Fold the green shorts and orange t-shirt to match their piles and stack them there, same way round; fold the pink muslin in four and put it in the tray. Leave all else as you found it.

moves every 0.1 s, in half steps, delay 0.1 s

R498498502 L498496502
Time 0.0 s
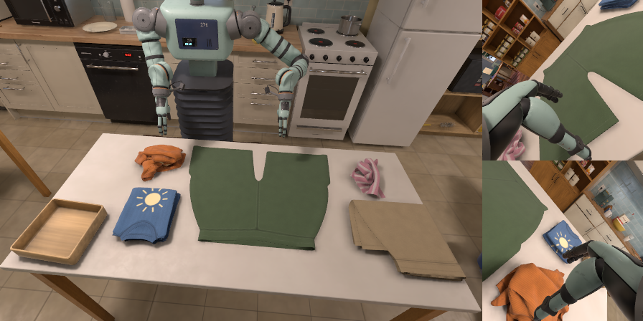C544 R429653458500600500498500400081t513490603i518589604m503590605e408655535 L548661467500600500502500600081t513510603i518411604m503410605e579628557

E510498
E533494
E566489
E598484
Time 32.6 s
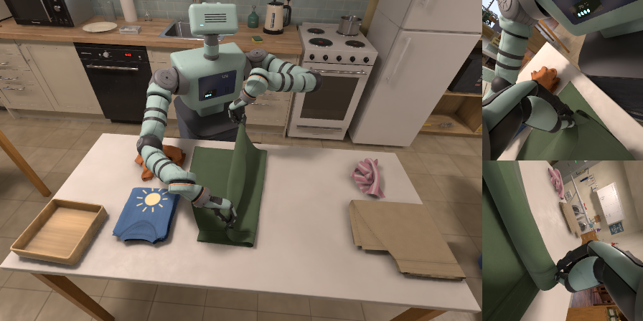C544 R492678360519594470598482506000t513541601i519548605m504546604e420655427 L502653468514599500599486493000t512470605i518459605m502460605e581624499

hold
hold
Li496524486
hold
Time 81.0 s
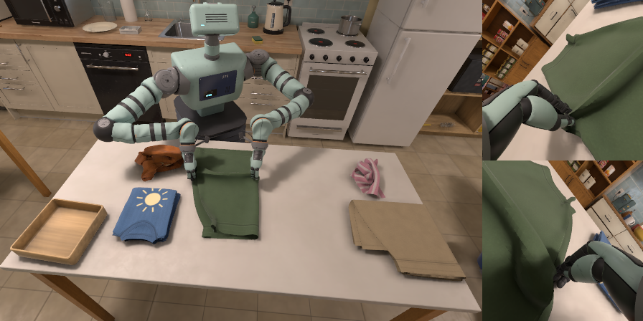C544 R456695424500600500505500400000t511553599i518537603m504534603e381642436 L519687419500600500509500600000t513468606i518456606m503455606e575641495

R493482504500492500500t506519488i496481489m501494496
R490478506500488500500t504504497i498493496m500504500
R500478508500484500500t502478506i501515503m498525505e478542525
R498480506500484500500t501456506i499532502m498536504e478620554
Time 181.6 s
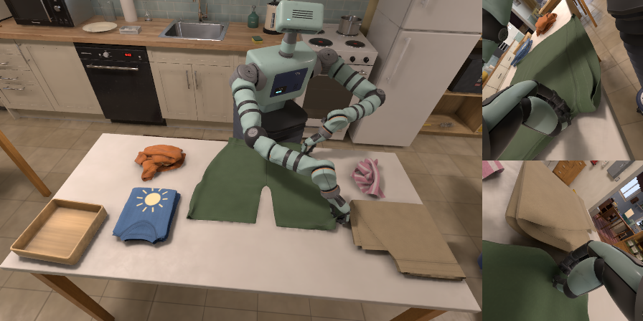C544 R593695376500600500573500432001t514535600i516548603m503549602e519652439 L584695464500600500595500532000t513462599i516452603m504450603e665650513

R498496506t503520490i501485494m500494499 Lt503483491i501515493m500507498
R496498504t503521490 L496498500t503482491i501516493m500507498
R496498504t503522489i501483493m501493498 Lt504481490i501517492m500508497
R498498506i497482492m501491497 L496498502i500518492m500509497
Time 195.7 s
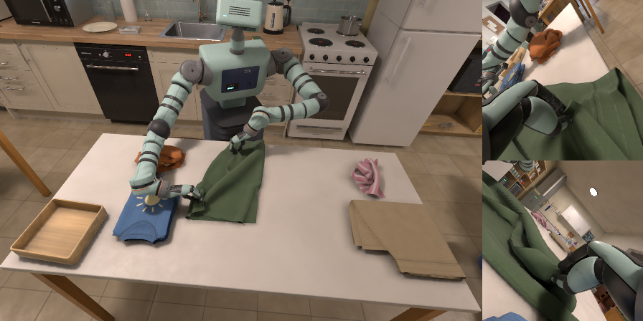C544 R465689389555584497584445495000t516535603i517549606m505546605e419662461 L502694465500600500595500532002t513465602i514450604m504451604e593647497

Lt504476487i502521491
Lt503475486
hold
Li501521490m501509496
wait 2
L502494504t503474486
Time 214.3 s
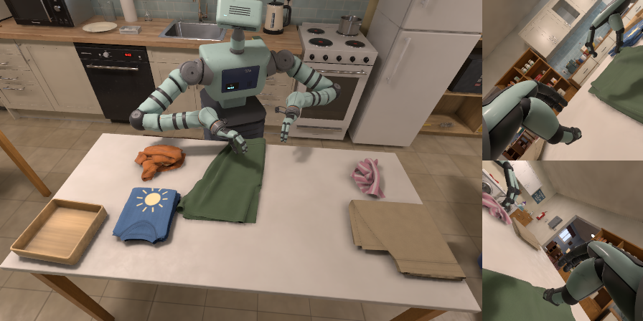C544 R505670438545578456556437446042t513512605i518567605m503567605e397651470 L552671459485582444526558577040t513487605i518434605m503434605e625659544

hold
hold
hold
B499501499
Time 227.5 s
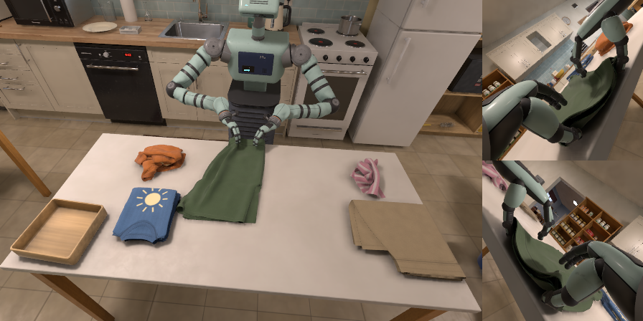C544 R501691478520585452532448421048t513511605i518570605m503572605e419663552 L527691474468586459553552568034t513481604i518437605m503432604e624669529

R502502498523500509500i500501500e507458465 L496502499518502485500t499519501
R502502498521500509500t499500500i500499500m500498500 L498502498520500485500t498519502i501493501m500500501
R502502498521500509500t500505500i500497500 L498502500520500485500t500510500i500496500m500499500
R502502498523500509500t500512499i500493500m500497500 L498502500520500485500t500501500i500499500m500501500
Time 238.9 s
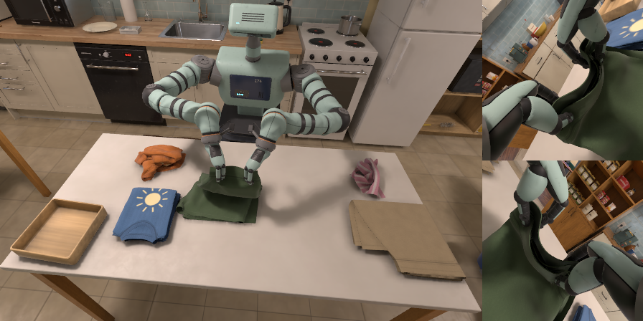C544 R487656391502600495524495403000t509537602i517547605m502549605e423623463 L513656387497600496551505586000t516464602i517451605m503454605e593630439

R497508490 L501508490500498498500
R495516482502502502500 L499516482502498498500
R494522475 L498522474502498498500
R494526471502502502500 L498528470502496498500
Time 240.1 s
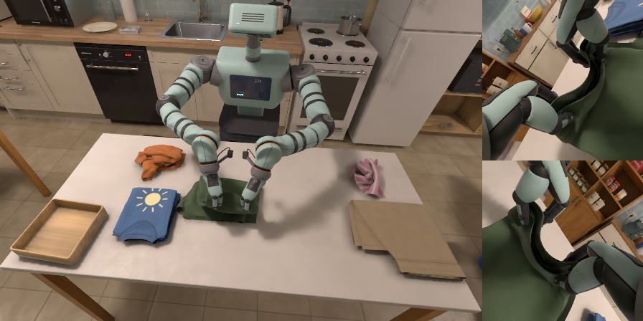C544 R485674374500600503520503402000t509537602i517547605m502550606e438632457 L511674371501600503547497588000t516464602i517451605m503453605e578637437

R491540483505502503500m502487494 L503540479504496497500
R494542485505502503500t507527484 L503540481504496497500
R494542485505502503500 L504542483503498495500
R492540487504502501500 L504540485501498496500
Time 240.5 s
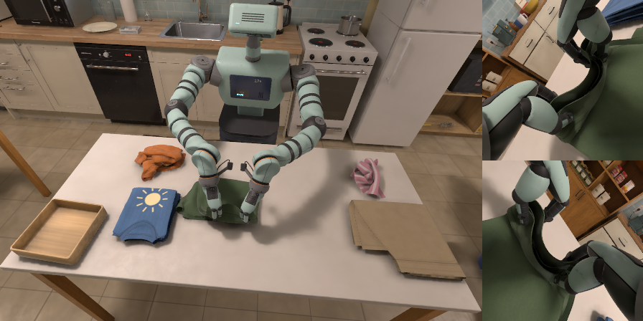C544 R484683370499600507519507402000t510537602i519547605m503549606e446636455 L510684366502600507545493589000t516464602i517451605m503453605e570640438

R493536491502502502500 L504536489501498496500
R493530495503502504500 L505528493501498496500
R492522499 L506520497
L506510501
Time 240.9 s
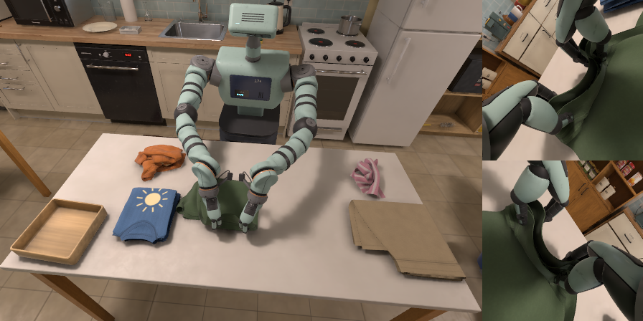C544 R484691367499599510517510402000t510537602i519547605m503550606e454638455 L510691363504600509544490589000t516464602i517451605m504453605e564641439

hold
R495502507
hold
hold
R494500501498502500500 L504500499498498500500t501475486
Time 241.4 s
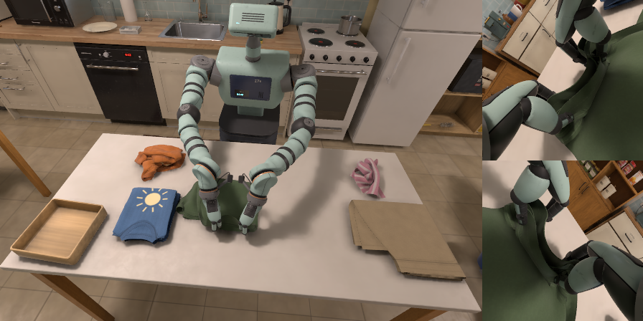C544 R484691367499600510517510402000t510537602i519547605m503550606e454638455 L510692363504600509544490589000t516464602i517451605m504453605e564641439

R493500495496504501500t505520490i498485493m500490495 L499498496496496501500t500482491i500518492m500507496
R495500493494504501500t503503498i498497498m500498497 L497496494494494501500t498497499i501506498m500499499
R497498494492504499500t502493502i497502501m500500499 L495496495492496501500t497507502i501500500m500496500
R499496496492504499500t501486502i495510501m501506499 L495498497492498503500t497514502i501493500m500491500
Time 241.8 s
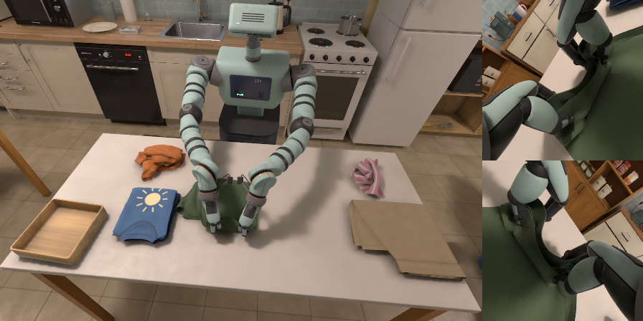C544 R483692364500600506514506401002t511535603i520548605m503550605e456638455 L509691361502600505541494591003t515466603i517450605m503451605e562641439

R500496498490502499500t502490502i497505501m501502500 L498498498492498503500t497510502i500497500m500496500
R500494500490500499500t502486501i498510500m500508500 L500496498490500503500t498514501i500492500m500493501
R500494500492498499500t501492500i500502500m500502500 L500494498490500503500t498509501i500498500m500498501
R500496500490500499500t501488499i501506499m500506500 L500494498491500505500t499513500i500493500m500493500
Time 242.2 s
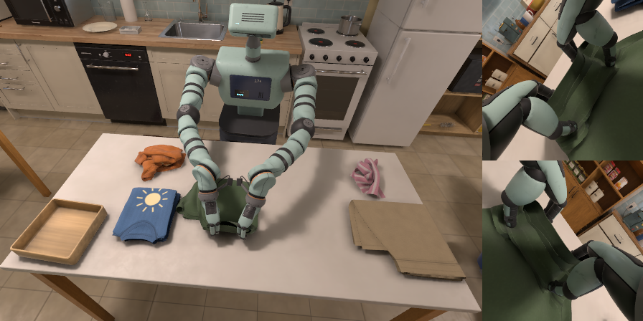C544 R483691362500600499514499401023t513521605i517557606m504556605e454639455 L508691359500600499541501591023t512480605i518443605m503444606e564642439

R500496500490500498500t500493500i501501500m500501500 L500496498493500505500t499507500i500499500m500498500
R500496498492500497500t500490499i500507500m500507500 L500496498492500503500t500511499i500494500m500494500
R500496498492500499500t500495500i500504500m500504500 L500496498490500503500t500506499i500498500m500498500
R500494498490500499500t499496500i500509500m500509500 L500494498490500503500t500510499i500492500m500492500
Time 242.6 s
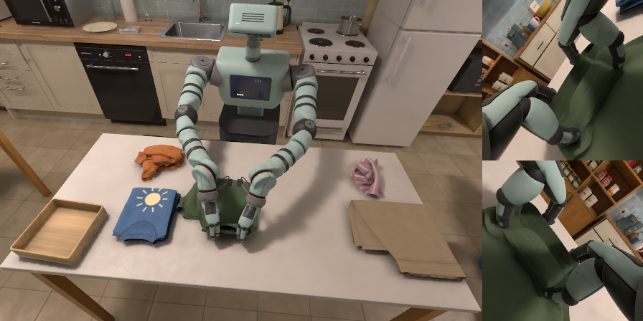C544 R483691360501600492514492401038t513511604i518561605m504562605e451640455 L507691357497600493541508591038t512490604i518439606m503439606e566644439

R500494498490500499500t499501501i500504500m500504500 L500494498492500503500t500505499i500496500m500496500
R498494498490500498500t499497500i500508500m500508500 L499494496492500503500t501509499i500492500m500492500
R500494498492500497500t500500501i500503500m500503500 L499494496491500505500t501505500i500495500m500496500
R500494498492500499500t500494500i500507500m500507500 L500494498490500503500t501509500i500491500m500491500
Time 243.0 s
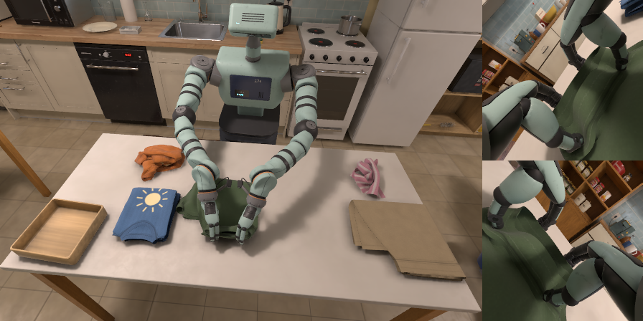C544 R483691358502599485513485402047t512509604i518569605m504569605e449641456 L507691356494599486540515590053t513497603i518431606m503431606e567644439

R500494498492500499500t500499500i500502500m500502500 L502496498492500503500t500505500i500495500m500495500
R500494498494500499500t500494500i500507500m500507500 L500496498494500503500t500509500i500492500m500491500
R500494498492500499500t500493500i500507500m500507500 L500494498494500503500
R497494490488500500500 L501494490489500506500
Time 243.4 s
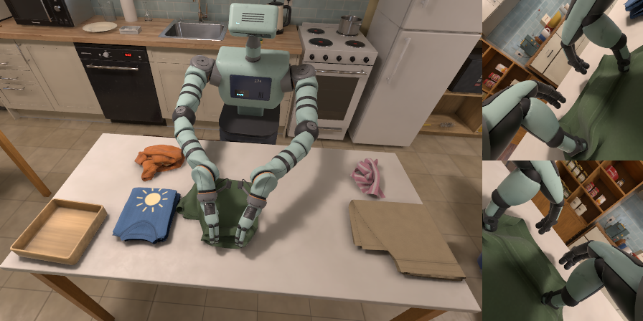C544 R483690357503598480513479403059t513504605i518575606m504575605e449642456 L507690354492598482540520589069t513505604i518423606m503423606e568645439

R494494485484500498500 L501494482485500506500t500502500
R493492483481500497500 L501494480483500507500t499499500
R491492481481500497500 L501492480483500509500t499497500
R491490483482500499500 L501490482483500509500t500494501
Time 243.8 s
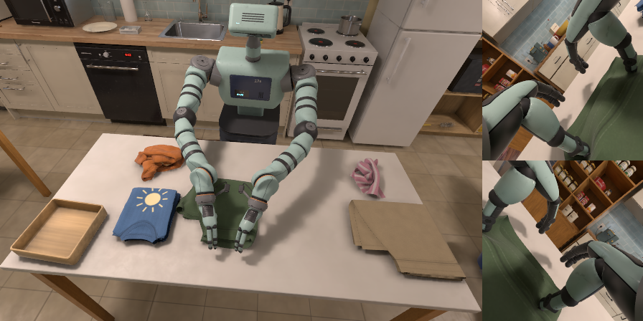C544 R481689351505594467513467406066t513500605i518578606m503578605e450643456 L507689348487595470539533586071t513505604i518422606m503421606e567646440

R494490487482500499500 L502490486483500507500
R497492496 L501492496488500504500
R501494504496500499500 Lt500498500
hold
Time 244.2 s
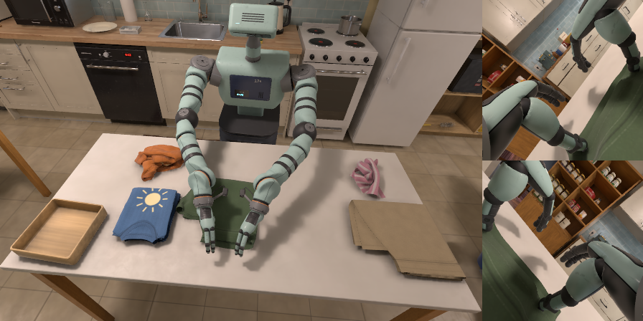C544 R481688348506591460513459409066t513500605i518578606m503578605e452644456 L507688345484591463537541583067t513501605i518422606m503421606e567647440

L501496506
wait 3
L501494508
hold
hold
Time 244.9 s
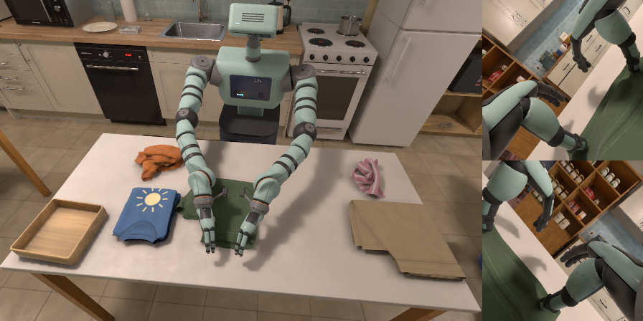C544 R481688348506591460513459410066t513500605i518578606m503578605e452644456 L507688346484591463537541583066t513500604i518422606m503421606e567647440

R499494508 L501494506
R497482508 L503482508
R493466509 L507466507
R490452512e471474498 L513452508e521478493
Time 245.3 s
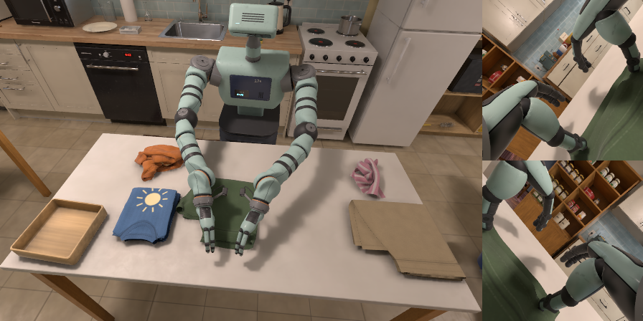C544 R480686348506591460512459410066t513500605i518578606m503578605e449643456 L507686346484591463538541583066t513500604i518422606m503421606e569646440

R486444516 L516444510e529474492
R481442523500502500500 L522442515e538480494
R478444531 L526444524500498500500e544486498
R478446544500502500500 L530446536500496502500
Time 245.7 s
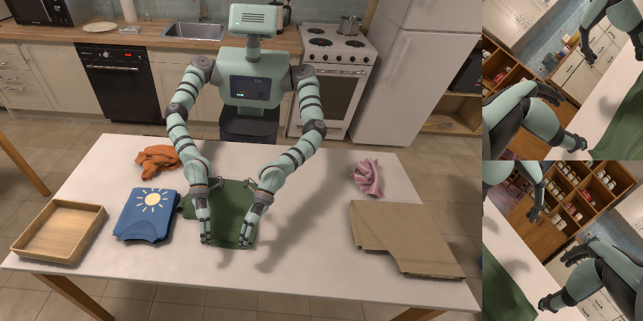C544 R477675351505591459512459410066t513500605i518578606m504578605e437637458 L511675348484591462537541583066t513500604i518422606m503421606e579642438

R478450556502504500500 L533450546
R475456566 L535454558502498500500
R475462575502502500500 L536462567502496500500
R475470580500502500500 L537470571
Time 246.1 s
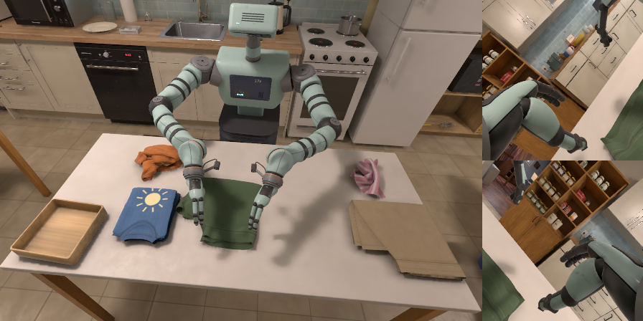C544 R471665363504591459510459409066t513500605i518578606m504578605e421634464 L518664358484591462535541584066t513500604i518422606m503421606e594641440

R477478578500502500500 L537478569500498500500
R483486563502502500500 L529486558e545494516
R489492548 L521492543
R494496527 L511496523
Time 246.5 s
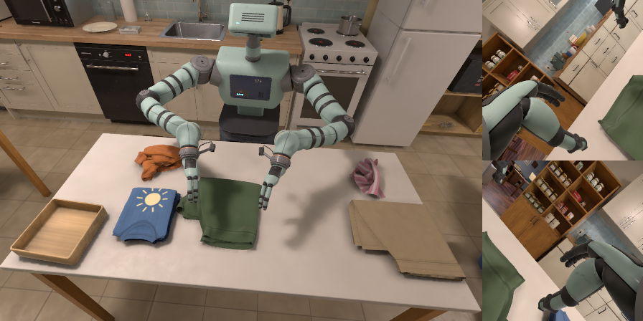C544 R467661378503591458508458409066t513500605i518578606m504578605e410632472 L525660372485591461533542585066t513500604i518422606m503421606e605640444

hold
L500498502502498500500
hold
hold
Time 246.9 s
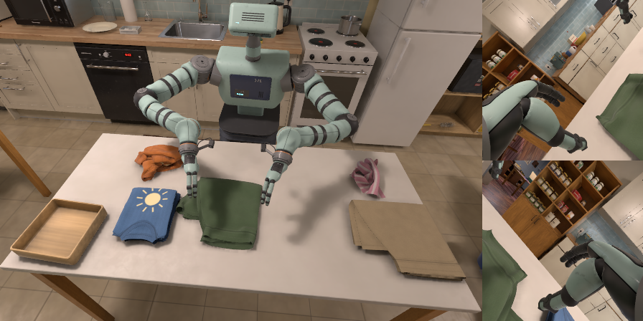C544 R466661380503591459508459409066t513500605i518578606m504578605e410632472 L526661373485591462533541585066t513500604i518422606m503421606e606640444

hold
hold
L502498500
L500498498
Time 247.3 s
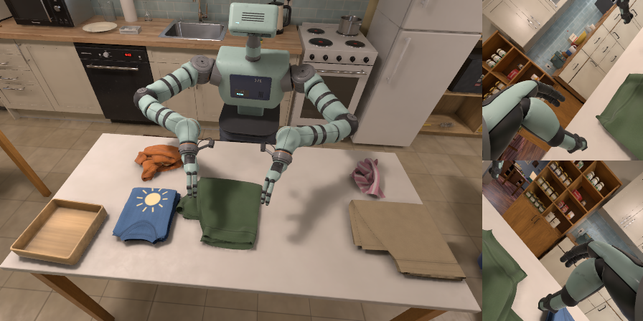C544 R466661380503591459508459409066t513500605i518578606m504578605e410632472 L526661373485591462533541585066t513500604i518422606m503421606e606640444

L500498500
hold
hold
R505496518502502500500t500502500i500498500m500497500 L497496519502500498500t500497500i500501500m500502500
R507498533504502499500t500504500i500496500m500495500 L493498535504500497500t500495500i500503500m500505500
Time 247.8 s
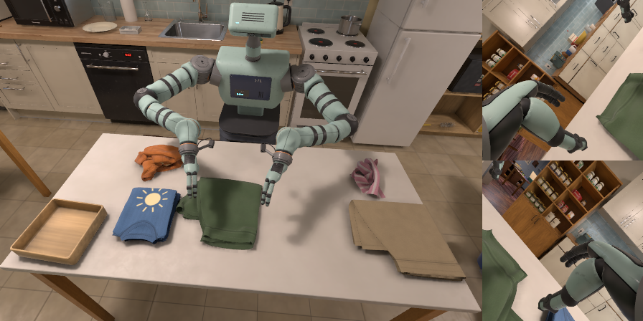C544 R466661381503591460508459409066t513500605i518578606m504578605e409632473 L526661373485591462533541585066t513500604i518422606m503421606e606640444

R511500549508502501500i500496500 L491500550508498497500t500495500
R515504560510504501500t500504500i500496500m500497500e489488508 L487504563510496497500t500496500i500504500m500504500
R516510568512504500500i500499500 L486510571512496496500i500503500
R516516570514504500500t501514500i500491500m500495500 L486516573514494496500t500492500i500504500m500503499
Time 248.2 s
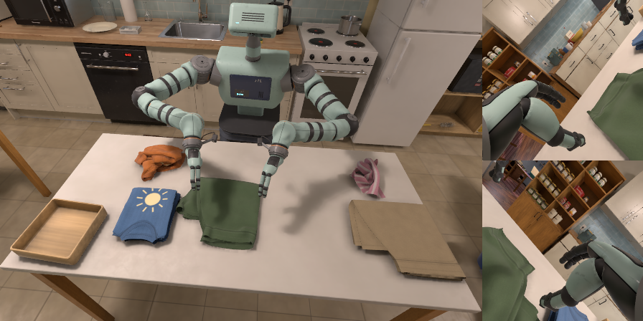C544 R469662392502594465506465407057t513504605i518574605m504574605e406631475 L523662385488594467532535588057t513495604i518425606m503426606e606641445

R516522566516506502500t500501500i500499500m500499500 L486522571514494496500t500499500i500501500m500501500
R515526562516506502500t500512499i500492499m500495499 L486526567514496496500
R517530558514504500500t499495500i500503500m500502500 L487528561515496494500e485504494
R514532553514504500500i500503500m500502500 L490532554515496494500
